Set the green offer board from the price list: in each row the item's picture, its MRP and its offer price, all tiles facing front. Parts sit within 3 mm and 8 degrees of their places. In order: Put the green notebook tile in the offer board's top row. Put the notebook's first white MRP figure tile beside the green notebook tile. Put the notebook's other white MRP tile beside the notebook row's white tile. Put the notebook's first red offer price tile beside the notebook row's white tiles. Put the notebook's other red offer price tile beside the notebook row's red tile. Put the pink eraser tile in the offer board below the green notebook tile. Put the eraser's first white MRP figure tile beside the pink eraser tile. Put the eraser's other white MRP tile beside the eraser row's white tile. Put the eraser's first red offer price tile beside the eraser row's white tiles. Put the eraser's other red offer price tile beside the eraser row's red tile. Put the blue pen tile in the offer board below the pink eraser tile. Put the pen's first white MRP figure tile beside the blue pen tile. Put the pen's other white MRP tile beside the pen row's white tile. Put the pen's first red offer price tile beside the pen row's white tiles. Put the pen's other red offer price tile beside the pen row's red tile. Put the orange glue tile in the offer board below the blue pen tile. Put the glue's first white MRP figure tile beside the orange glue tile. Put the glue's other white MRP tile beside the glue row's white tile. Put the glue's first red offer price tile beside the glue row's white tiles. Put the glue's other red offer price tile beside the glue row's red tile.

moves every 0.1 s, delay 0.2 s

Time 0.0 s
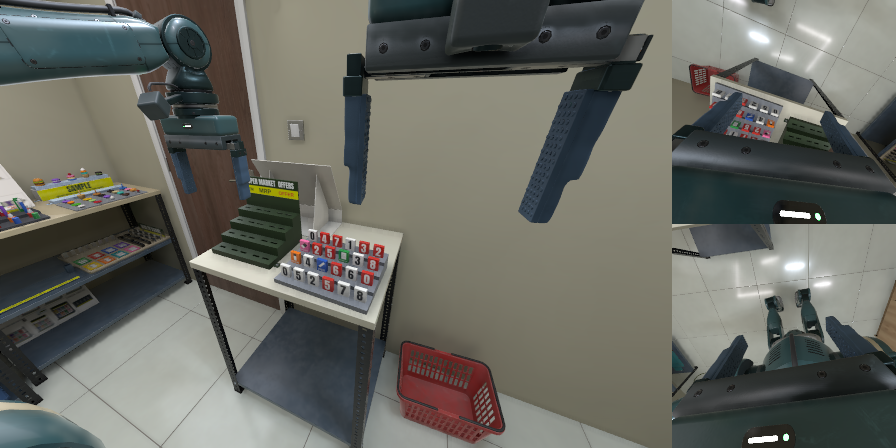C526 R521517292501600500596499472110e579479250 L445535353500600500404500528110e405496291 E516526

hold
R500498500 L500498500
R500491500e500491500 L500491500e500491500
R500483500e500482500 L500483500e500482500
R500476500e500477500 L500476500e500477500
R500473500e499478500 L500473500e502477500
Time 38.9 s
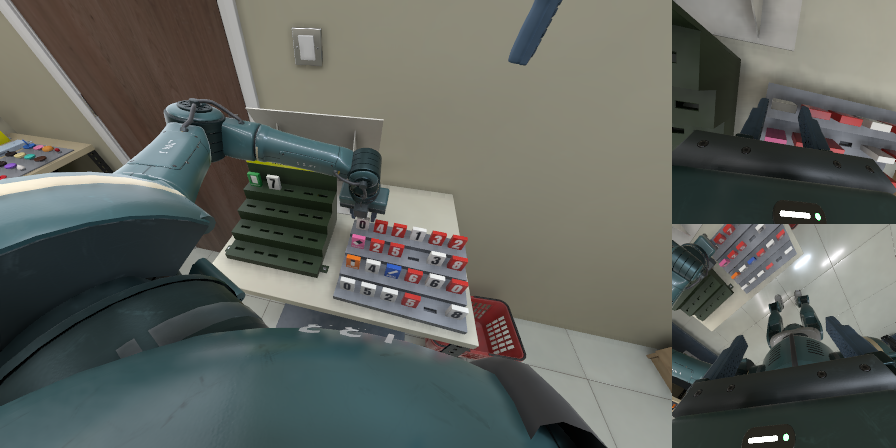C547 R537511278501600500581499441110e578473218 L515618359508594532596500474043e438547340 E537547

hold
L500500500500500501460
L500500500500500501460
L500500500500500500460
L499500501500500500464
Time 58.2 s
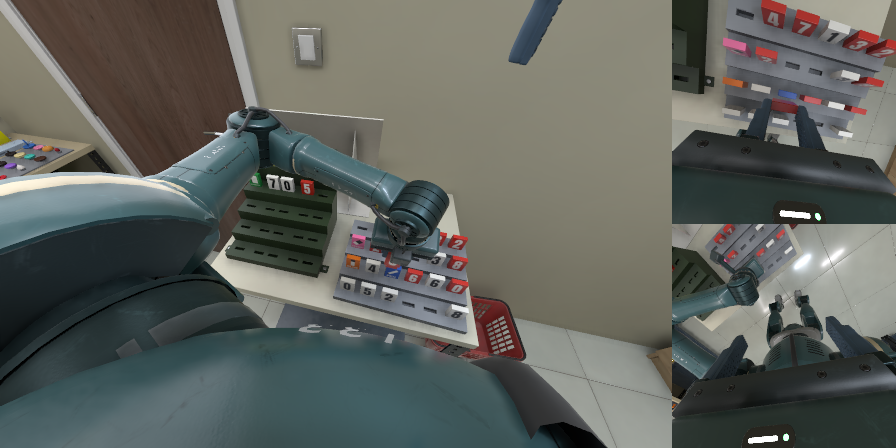C547 R537511278501600500581499441110e578473218 L527607322508594532597501474035e458550342 E537547

L468489541500499500500
L468489541
L468489541500499500500
L468489541
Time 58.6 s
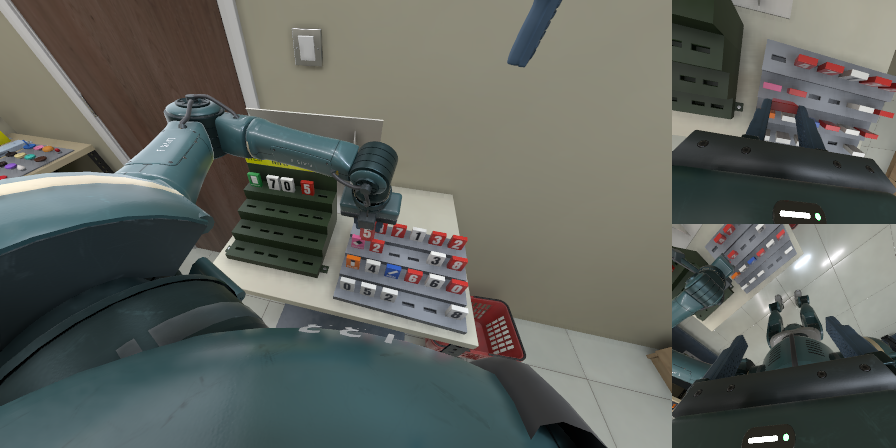C547 R537512278501600500581499441110e578473218 L512602341508595531597500475035e432545339 E537547

L469489541501499500500
L469489540
L470490538500499500500
L472492535
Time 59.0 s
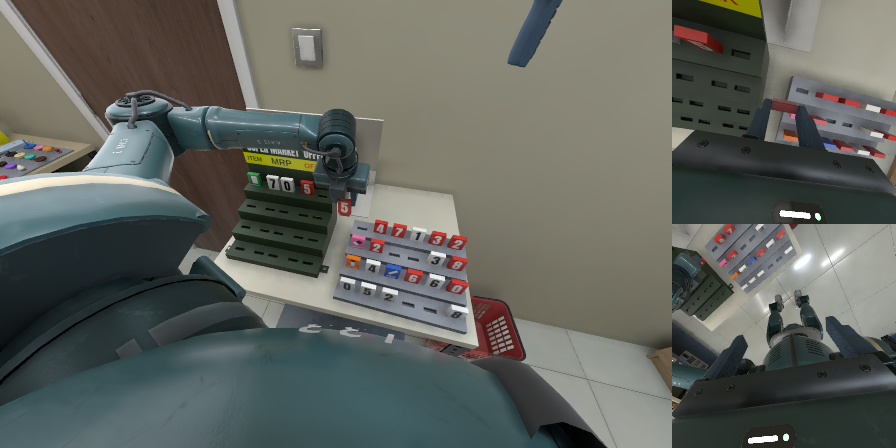C547 R537512278501600500581499441110e578473218 L498598359508595532597500476035e418543333 E537547

L478497529
L484501522
L490505512
L496507505
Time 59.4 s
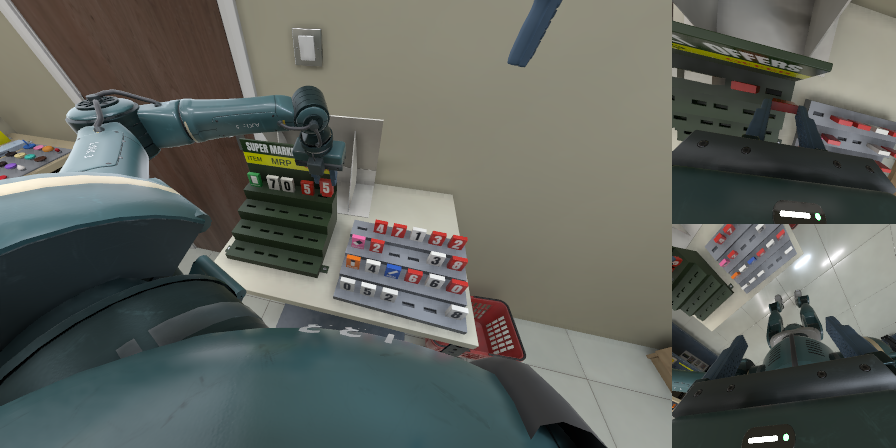C547 R537512278501600500581499441110e578473218 L487595372508595531597500477035e412542330 E537547

L499505501
hold
hold
hold
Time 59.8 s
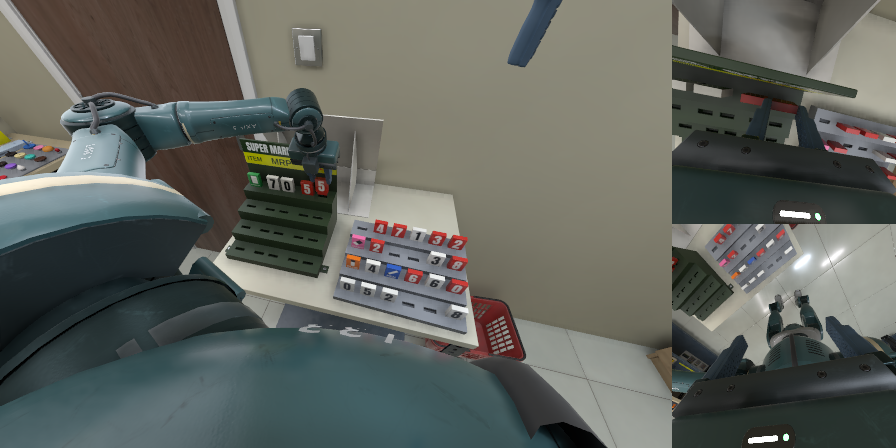C547 R537512278501600500581499441110e578473218 L485597374508595532597500477035e411543329 E537547

hold
L500501500500500501500
L501502499501499503500
Re500501500 L502504498501499504500e506497504
L502505499501500503500
L501505500500500502500
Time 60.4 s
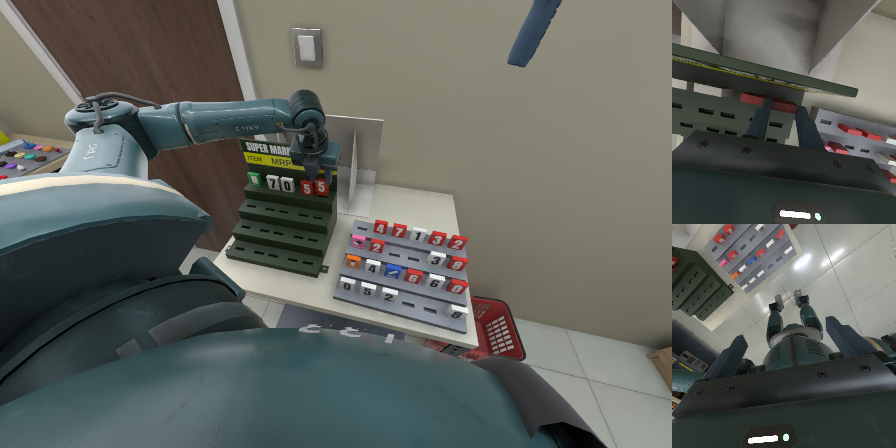C547 R537512278501600500581499441110e578473218 L486598374504595532597503478035e413543330 E537547

L500506499500500502500
L500506500
L500506500
L500504500
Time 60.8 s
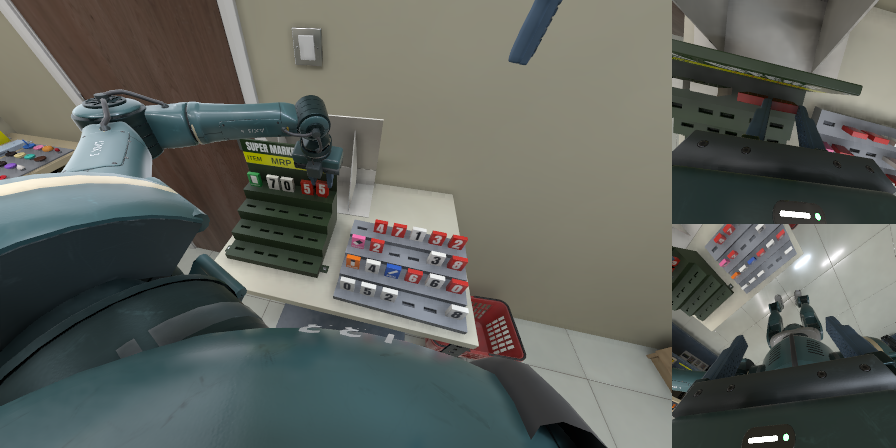C547 R537511278501600500581499441110e578473218 L486600374502594533597506478035e414542331 E537547

L500502500
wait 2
L500502500500500500510
L500502500500500500504
hold
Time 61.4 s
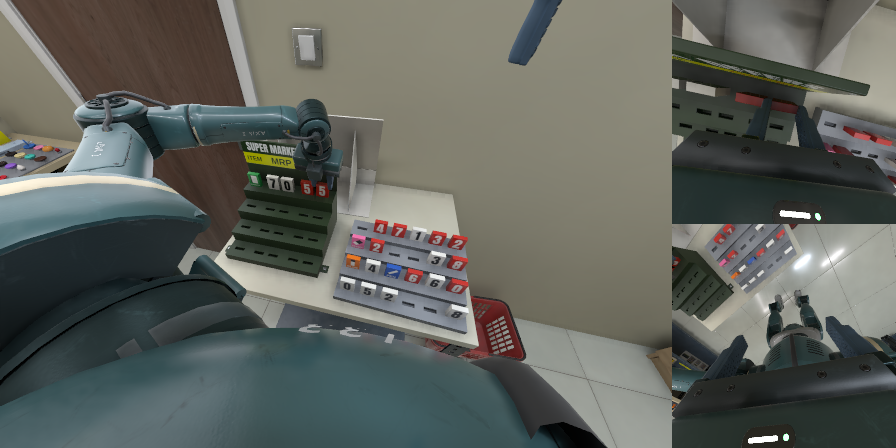C547 R537511278501600500581499441110e578473218 L486601374502594533597506478035e414543331 E537547

hold
L500498500
L500493500499501500500
L502489498499504501500
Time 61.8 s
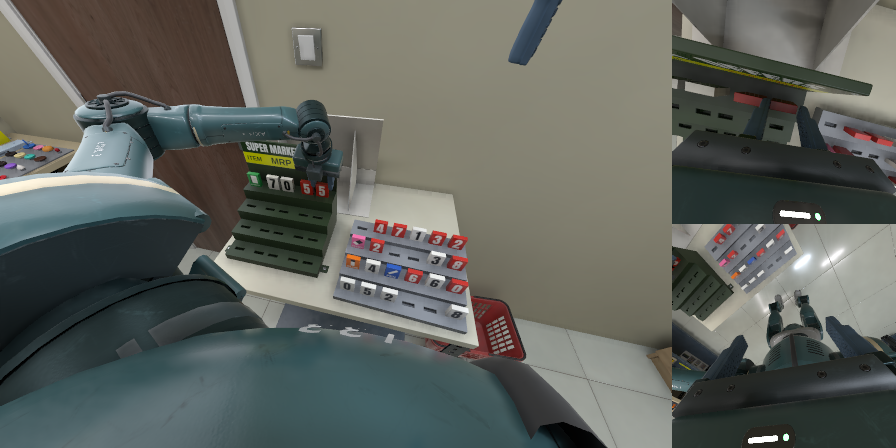C547 R537511278501600500581499441110e578473218 L486601374502594533597506478039e414543331 E537547

L505489494499508503500
L509492490498513504488
L512498487497516505500
L513503485497517506500
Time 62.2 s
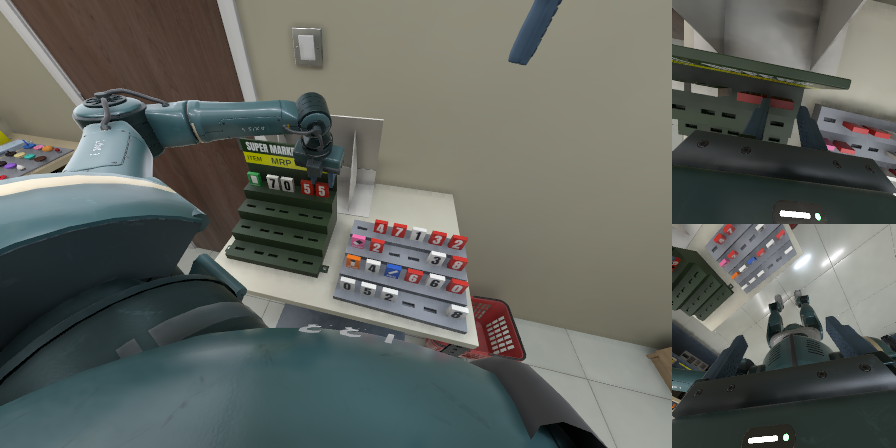C547 R537511278501600500581499441110e578473218 L487597372502595531595508469039e415542332 E537547

L512505485496518506500
L511506487496518505500
L510506488496518505500
L510507488497518505500
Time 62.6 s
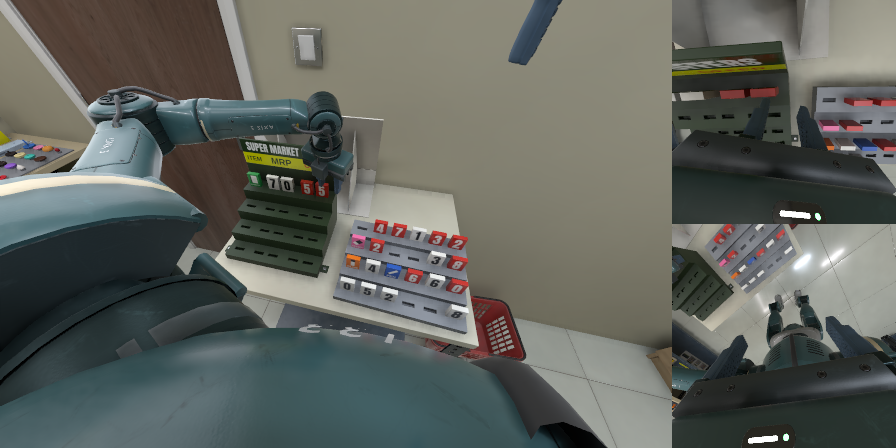C547 R537511278501600500581499441110e578473218 L493598366501597526583513446031e419542334 E537547

L510507488497518504500
L510506488496518504500
L510506488496518504500
L510506489496519503500e509497504
